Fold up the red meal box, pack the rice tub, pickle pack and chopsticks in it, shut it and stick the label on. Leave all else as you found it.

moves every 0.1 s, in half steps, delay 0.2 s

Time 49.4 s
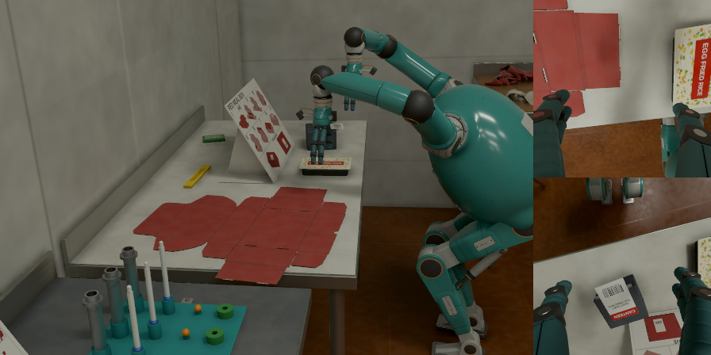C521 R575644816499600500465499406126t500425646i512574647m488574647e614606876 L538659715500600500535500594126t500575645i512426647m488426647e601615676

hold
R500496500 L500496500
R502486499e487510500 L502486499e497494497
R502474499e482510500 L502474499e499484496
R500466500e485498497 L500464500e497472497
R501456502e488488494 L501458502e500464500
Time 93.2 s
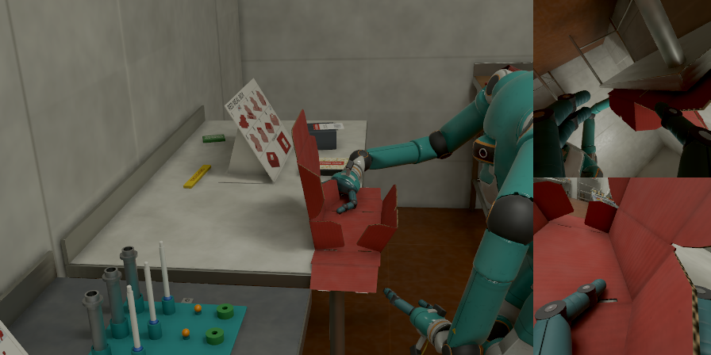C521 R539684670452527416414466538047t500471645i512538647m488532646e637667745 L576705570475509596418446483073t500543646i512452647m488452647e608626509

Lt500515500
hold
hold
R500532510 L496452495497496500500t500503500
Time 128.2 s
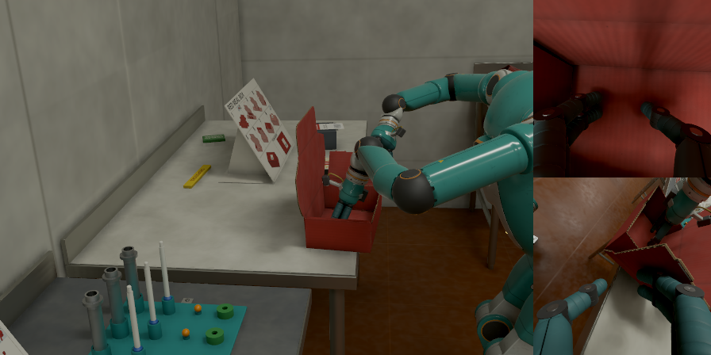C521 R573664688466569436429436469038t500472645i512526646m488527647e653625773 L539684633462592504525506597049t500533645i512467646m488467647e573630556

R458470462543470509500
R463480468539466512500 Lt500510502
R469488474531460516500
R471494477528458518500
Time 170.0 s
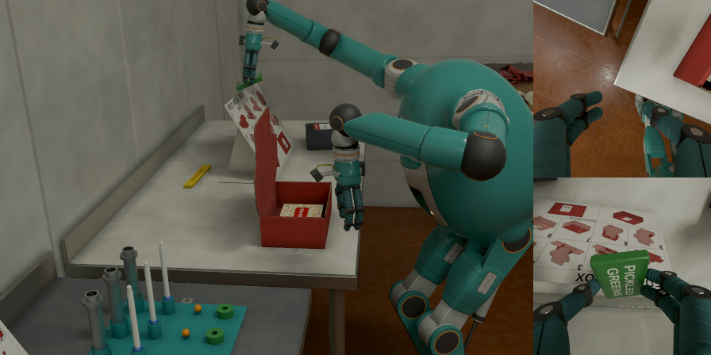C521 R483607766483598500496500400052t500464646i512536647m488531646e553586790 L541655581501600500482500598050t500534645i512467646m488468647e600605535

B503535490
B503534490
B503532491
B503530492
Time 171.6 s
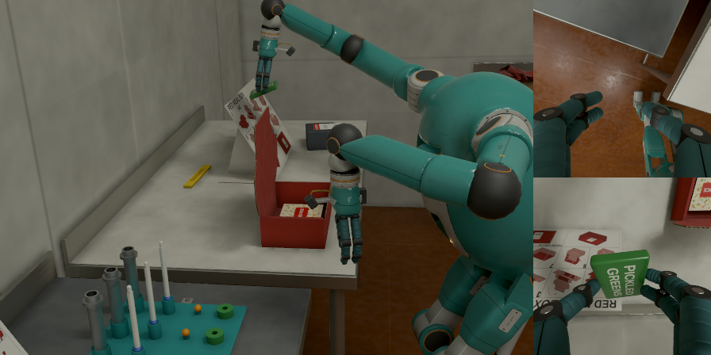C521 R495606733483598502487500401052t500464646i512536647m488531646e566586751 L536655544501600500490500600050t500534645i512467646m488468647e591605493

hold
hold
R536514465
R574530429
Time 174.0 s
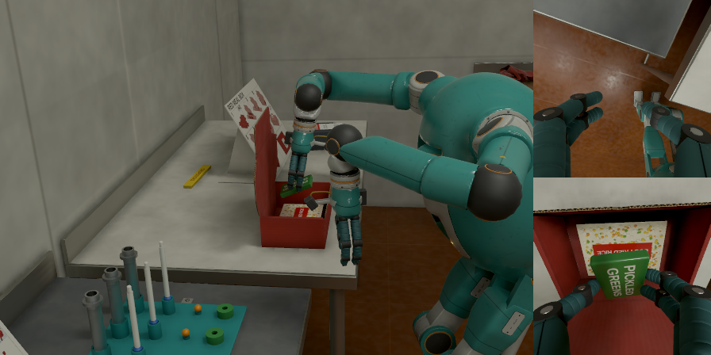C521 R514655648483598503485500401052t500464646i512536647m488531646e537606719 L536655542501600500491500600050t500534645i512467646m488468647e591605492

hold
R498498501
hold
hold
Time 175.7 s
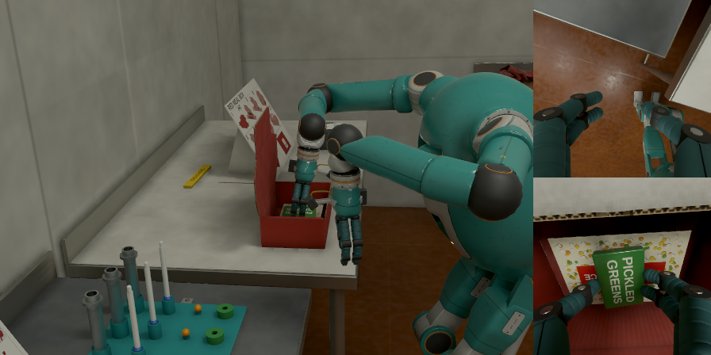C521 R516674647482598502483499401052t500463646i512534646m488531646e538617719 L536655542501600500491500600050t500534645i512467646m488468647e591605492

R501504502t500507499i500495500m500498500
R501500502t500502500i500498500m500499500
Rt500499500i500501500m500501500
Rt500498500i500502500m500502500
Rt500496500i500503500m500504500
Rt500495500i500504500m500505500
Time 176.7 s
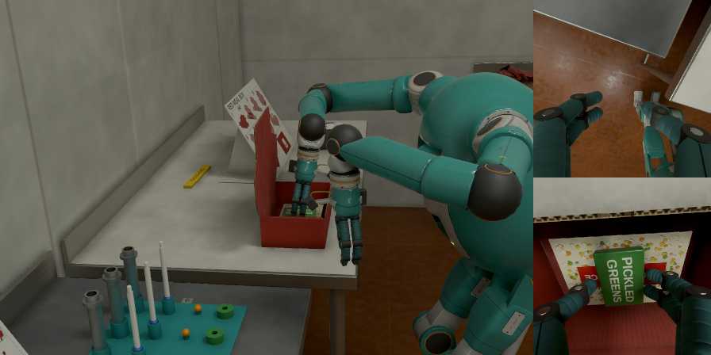C521 R516674647483598503483500401063t500458646i512539646m488537646e537617719 L536655542501600500491500600050t500534645i512467646m488468647e591605492

hold
hold
R500494500
R500460500
R498424501
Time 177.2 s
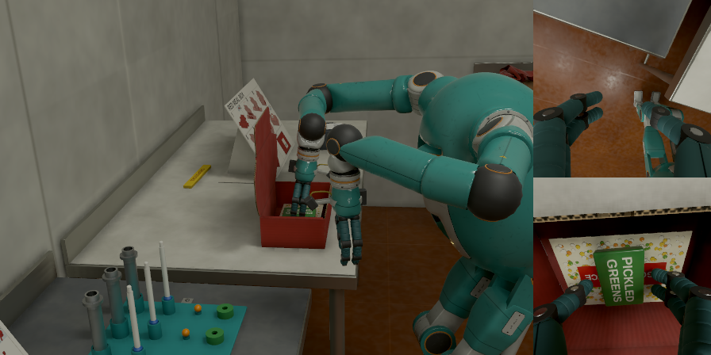C521 R516674647483598503483500401074t500453646i512544646m488546647e537617719 L536655542501600500491500600050t500534645i512467646m488468647e591605492

R499408498
R500414500
R498446501e499464498
hold
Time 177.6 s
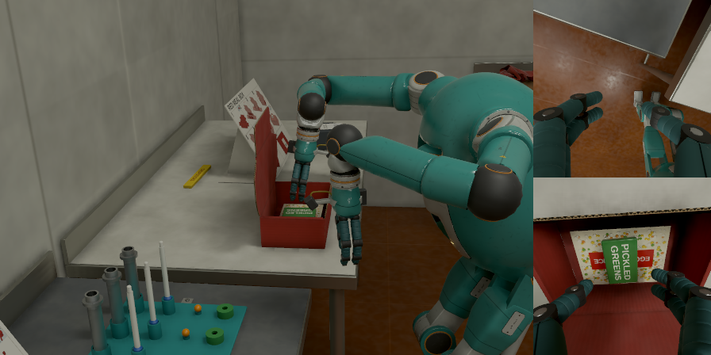C521 R516658647483598502484500401074t500454646i512545646m488546647e537610719 L536655542501600500491500600050t500534645i512467646m488468647e591605492

hold
hold
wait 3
R502502499
hold
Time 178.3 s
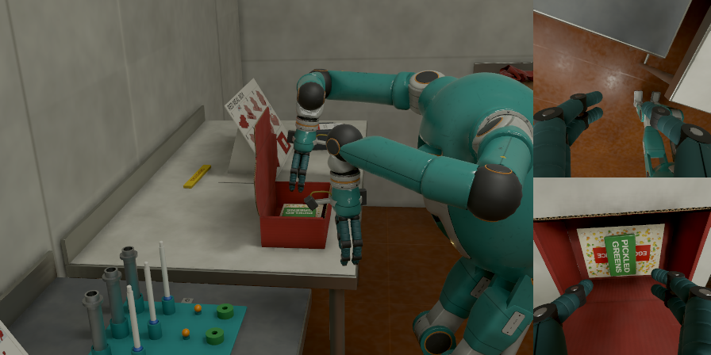C521 R516654648483598503483500401074t500454646i512545646m488546647e537606719 L536655542501600500491500600050t500534645i512467646m488468647e591605492

hold
hold
R511484548503516497500t500508500i500494501m500492500
R520468597503532495500t500511500m500489500
R522462616503540495500m500489500
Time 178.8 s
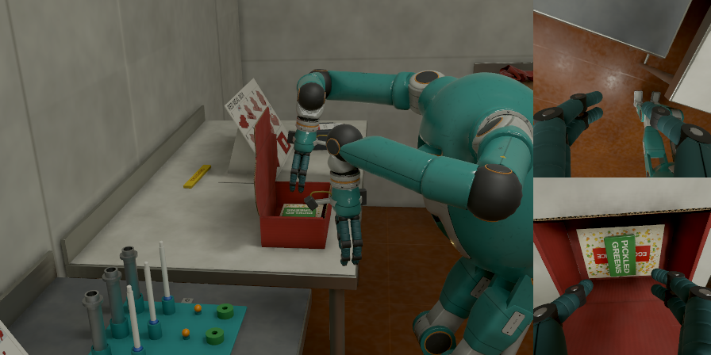C521 R516654647483598503483500401074t500454646i512545646m488546647e537606719 L536655542501600500491500600050t500534645i512467646m488468647e591605492

R524464615503540495500t500505500i500495500m500495500
R524464612505538493500t500502500i500495500m500497500
R524464612505538493500t500502499i500498499m500498499
R523464613506540495500t500507499i500496499m500494499
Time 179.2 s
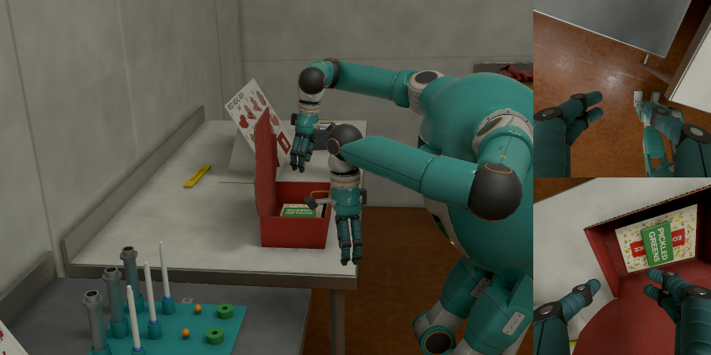C521 R521647671488599509458503409056t500464646i512539647m488535647e548600736 L536655542501600500491500600050t500534645i512467646m488468647e591605492

R524464615506540495500t500501500i500498500m500499500
R524464612507538496500m500501500
R524464612509538498500
R523464613509538498500t500498500
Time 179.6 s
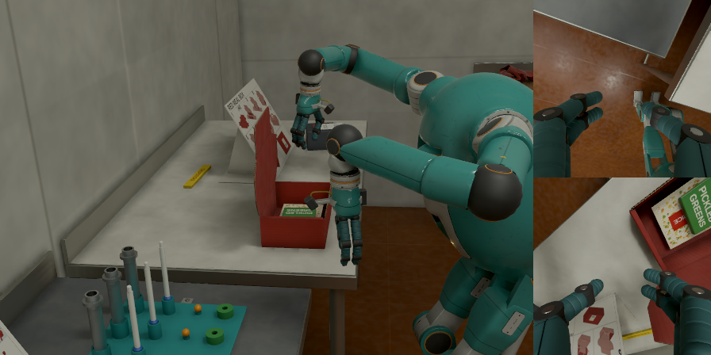C521 R526639696495599515433508426048t500468645i512535646m488532646e566593750 L536655542501600500491500600050t500534645i512467646m488468647e591605492

R523464613510538500500
R524464612512538498500
R524464612512538498500
R523466613510538500500
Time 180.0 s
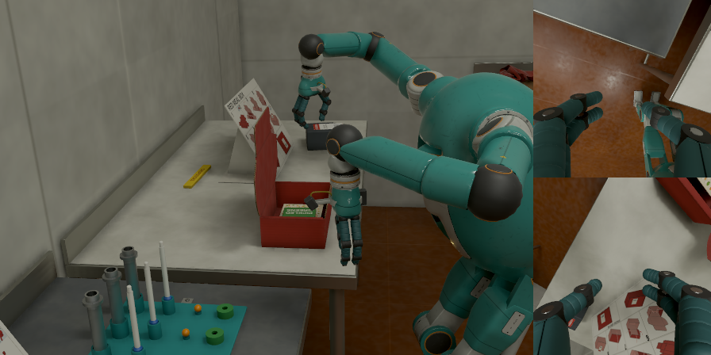C521 R532631721501598521415512449052t500465646i512534647m488534646e585585758 L536655542501600500491500600050t500534645i512467646m488468647e591605492

R521468604510536500500
R513480564507522499500
R505492522
hold
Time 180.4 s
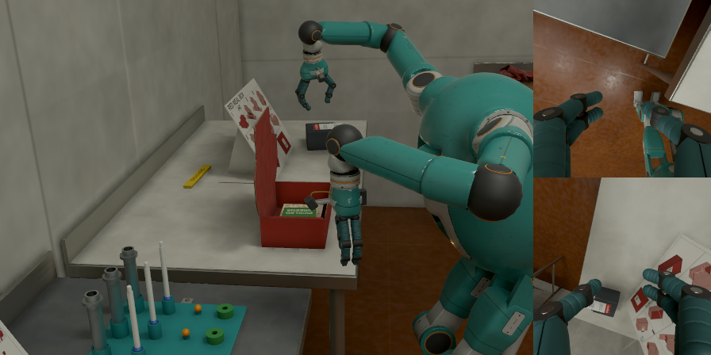C521 R537623745509596526404515476052t500465645i512534647m488534646e598580759 L536655542501600500491500600050t500534645i512467646m488468647e591605492

hold
hold
hold
B502500502
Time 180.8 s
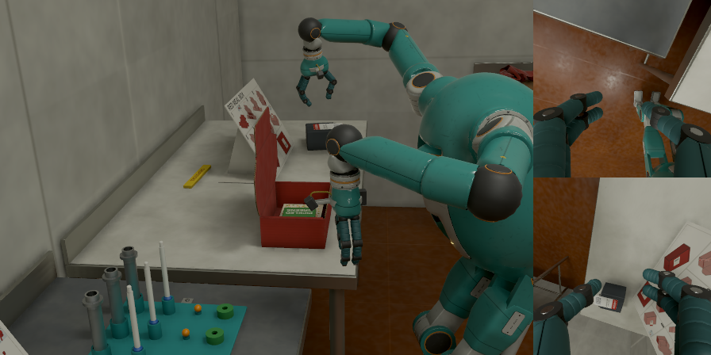C521 R538622748510596527403516480052t500465645i512534647m488534646e599579759 L536655542501600500491500600050t500534645i512467646m488468647e591605492

B506500508
B509501511
R496502498 B506501507
B502500502
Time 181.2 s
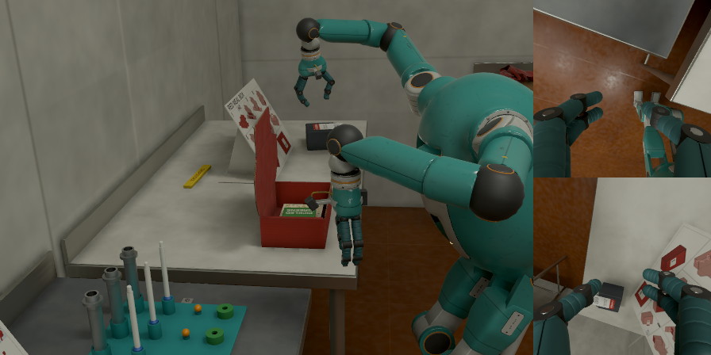C521 R535622746509596528404515478052t500465645i512534647m488534646e597580759 L536655541501600500489500599050t500534645i512467646m488468647e591605491

B501500501
B502500503
B503500504
B504500505
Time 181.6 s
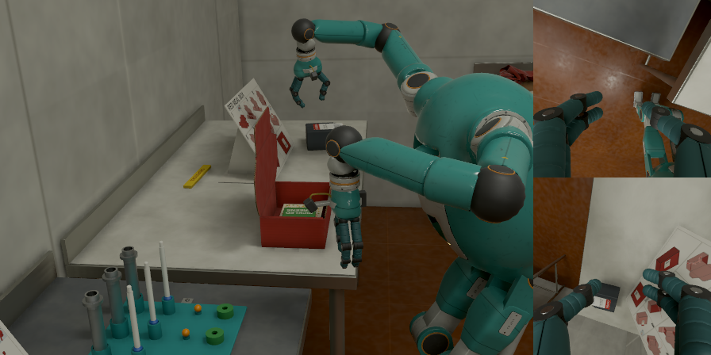C521 R532622745509596528404515477052t500465645i512534647m488534646e593580758 L535655539501600500488500599050t500534645i512467646m488468647e591605490

B505500506
B506500507
B506501508
B507501509
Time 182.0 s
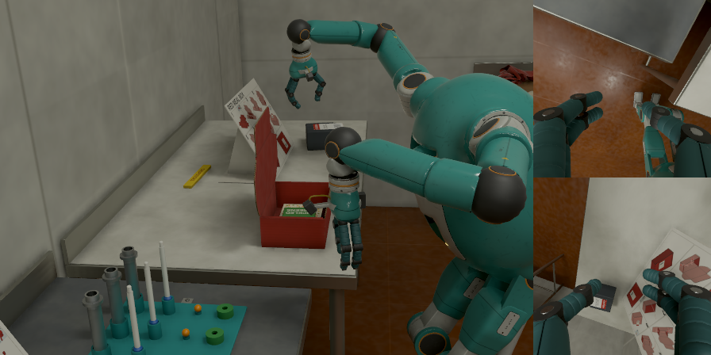C521 R528622743508596528404516475052t500465645i512534647m488534646e590580757 L535655537501600500486500599050t500534645i512467646m488468647e592605490

B508500510
B509500510
B509501511
B509501512
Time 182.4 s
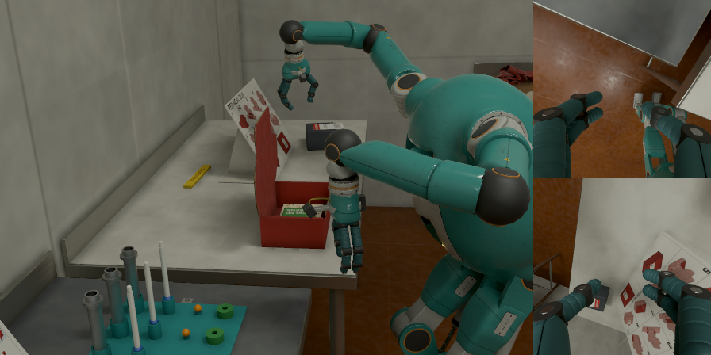C521 R522622739508596528405516473052t500465645i512534647m488534646e583580755 L534655534501600500484500599050t500534645i512467646m488468647e592605488

B510500512
B510500512
B511501513
B511501513
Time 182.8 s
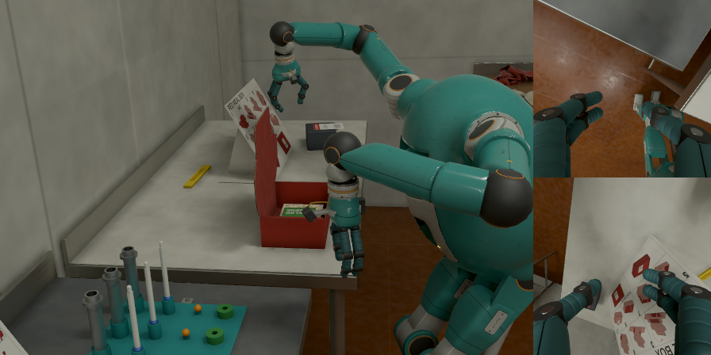C521 R513622734507596528406516469052t500465645i512534647m488534646e574580753 L533655530501600500480500598050t500534645i512467646m488468647e593605486

B511501513
B510500513
B510500513
B510501513
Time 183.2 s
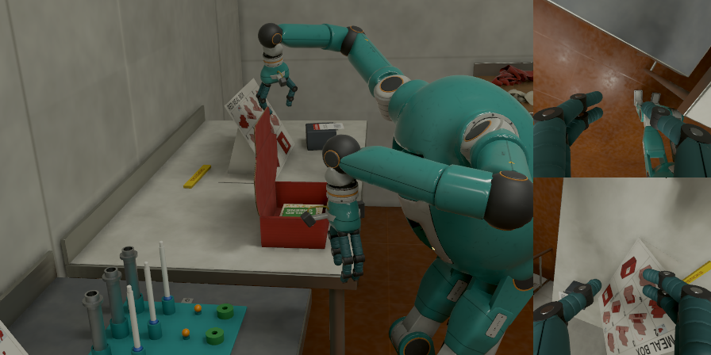C521 R504622728506596529407516466052t500465645i512534647m488534646e565580750 L532655525501600500476500597050t500534645i512467646m488468647e594605484

R500500500 B510501513
B510501512
B510500511
B509500511
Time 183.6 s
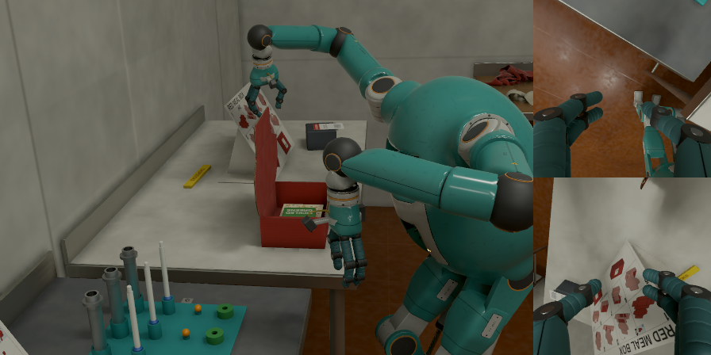C521 R497622723505596529409516462052t500465645i512534647m488534646e556580746 L532655521501600500473500596050t500534645i512467646m488468647e595605481

B508500511
B508501510
B507501508
B506500507
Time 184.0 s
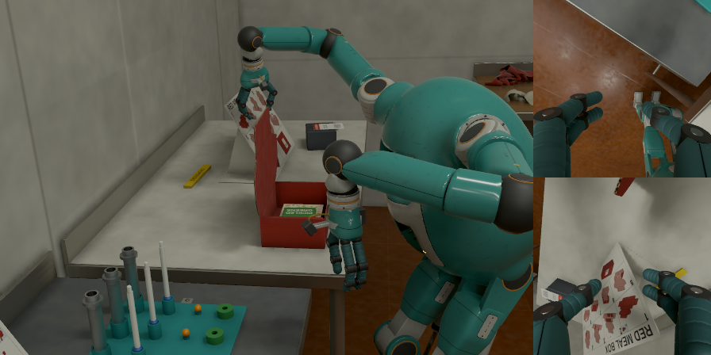C521 R489622718503596529410516459052t500465645i512534647m488534646e548580743 L532655517501600500469500595050t500534645i512467646m488468647e596605480

B505500507
B505500506
B504500505
B503500504
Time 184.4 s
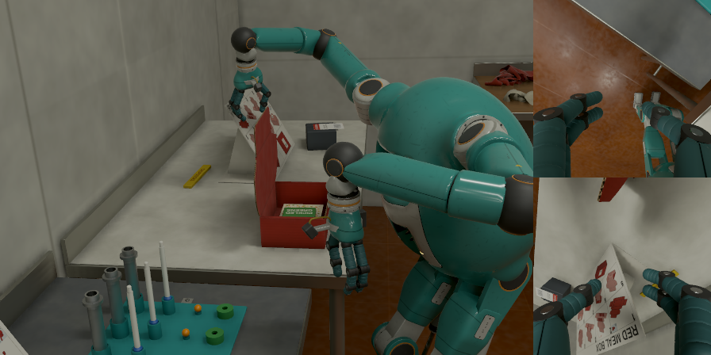C521 R485622714503596529411516457052t500465645i512534647m488534646e542580740 L532655514501600500467500594050t500534645i512467646m488468647e597605478

hold
B501500501
hold
hold
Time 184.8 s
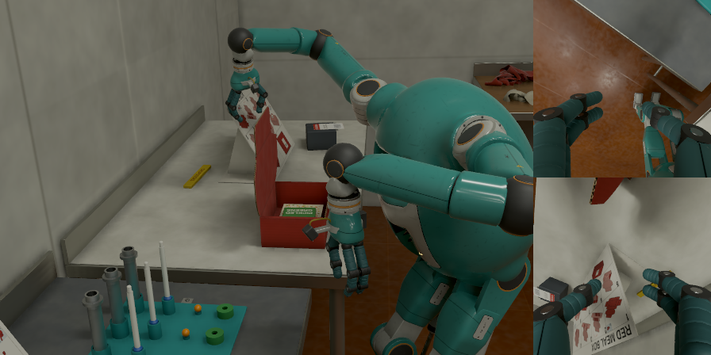C521 R483622712503596529412516456052t500465645i512534647m488534646e539580739 L532655513501600500466500594050t500534645i512467646m488468647e598605478

hold
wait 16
B500499503
B498497514
B495494530
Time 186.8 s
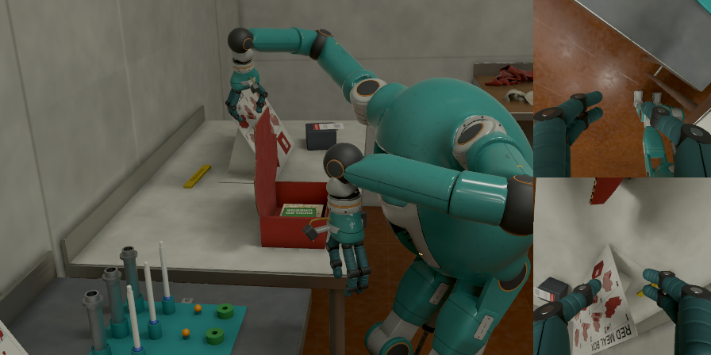C521 R482622712502596529412516456052t500465645i512534647m488534646e539580739 L532655513501600500466500594050t500534645i512467646m488468647e598605478

B493491546
B492488557
B491487564
B490486567
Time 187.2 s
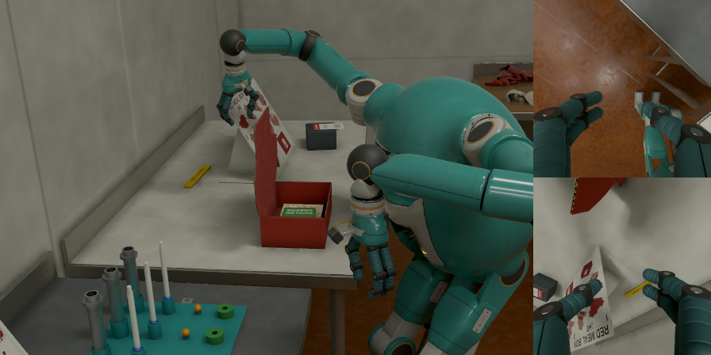C521 R474622702499596529417516447052t500465645i512534647m488534646e530580736 L545655509501600501456500590050t500534645i512467646m488468647e610605480

B490487565
B492488558
B494490548
B495493534
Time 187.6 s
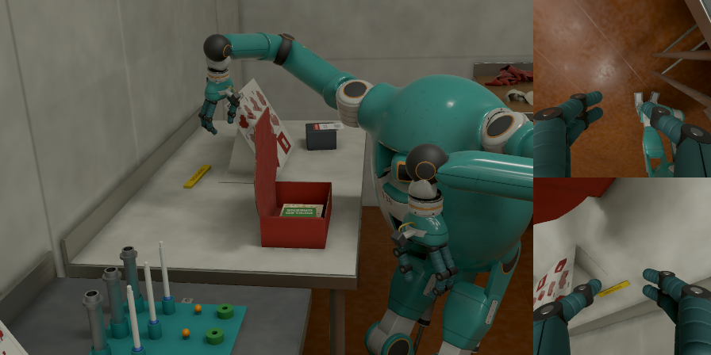C521 R463622684494596529427516433052t500465645i512534647m488534646e510580726 L566655507501600501441500581050t500534645i512467646m488468647e639605491

B497497517
hold
hold
hold
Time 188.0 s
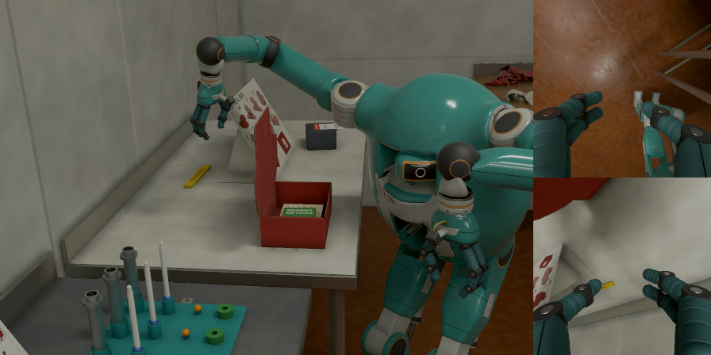C521 R458622672491596528435516426052t500465645i512534647m488534646e500580719 L580655507500600501433500574050t500534645i512467646m488468647e654605500

hold
hold
hold
hold
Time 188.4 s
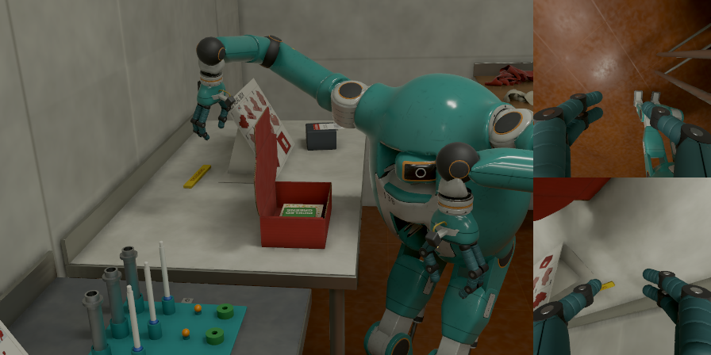C521 R458622672491596528435516426052t500465645i512534647m488534646e501580719 L580655507501600501433500574050t500534645i512467646m488468647e654605499

R495502507500502500500
R475516539497516503500
R451530573494532505500
R441534589495540507500
R442538591495540507500
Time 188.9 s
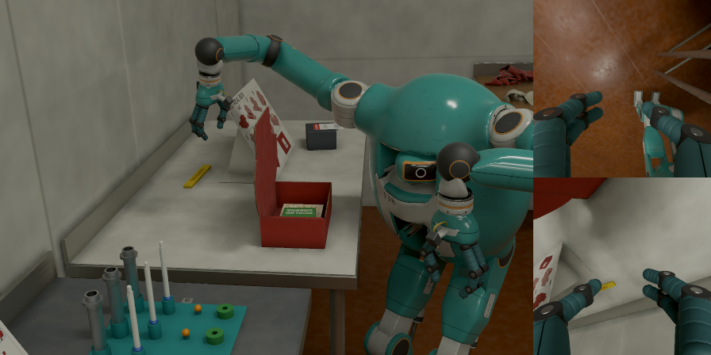C521 R456624676492596527431515429052t500465645i512534647m488534646e502579720 L580655507501600501433500574050t500534645i512467646m488468647e654605499

R451546589495540507500
R461556588495540507500
R470566586495540507500
R476570584497540505500
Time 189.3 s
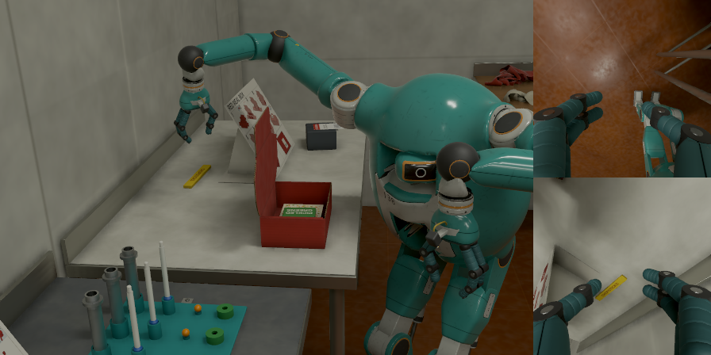C521 R444632695496597525413509452052t500465645i512534647m488534646e507576723 L580655507501600501433500574050t500534645i512467646m488468647e654605499

R476572584497540505500
R477572583497540505500
R477572583499540506500
R477572583499540506500
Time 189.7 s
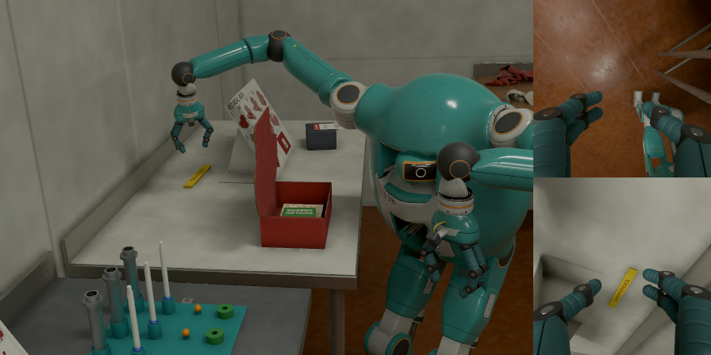C521 R438647714500598522402504481052t500465645i512534647m488534646e507577723 L580655507500600501433500574050t500534645i512467646m488468647e654605499

R477574583498540504500
R478568577498538504500
R485540548498522504500
R495512517500506503500
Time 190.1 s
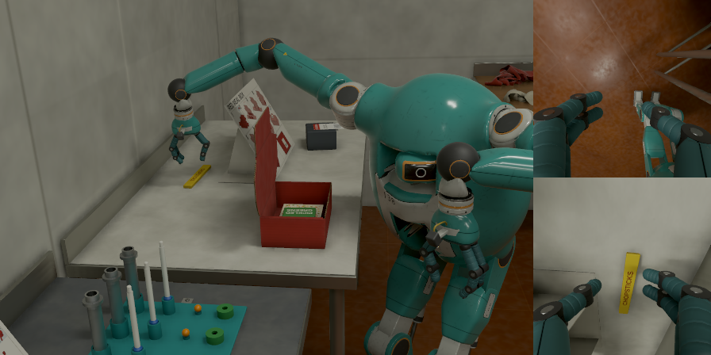C521 R433661730503598520400502508052t500465645i512534647m488534646e501583720 L580655507500600501433500574050t500534645i512467646m488468647e654605499

R501500502501500502500
hold
R500504500
R497534503500502500500
